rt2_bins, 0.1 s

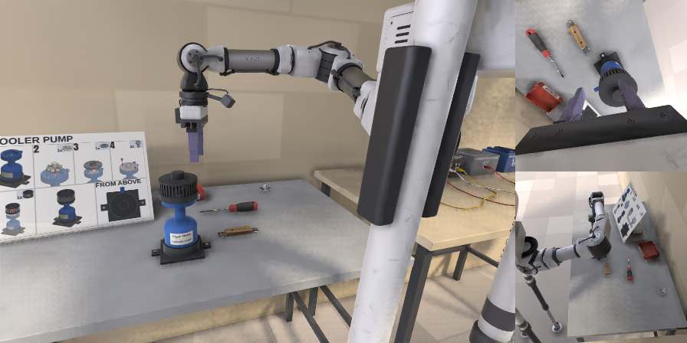R 603 294 262, -1 -1 -100, -94 34 0, 60. Base. Camera -93 407 441, 88 -36 -31, -36 -93 4

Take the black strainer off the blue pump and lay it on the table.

0 125 136 128 129 128 127 115 128 128 128
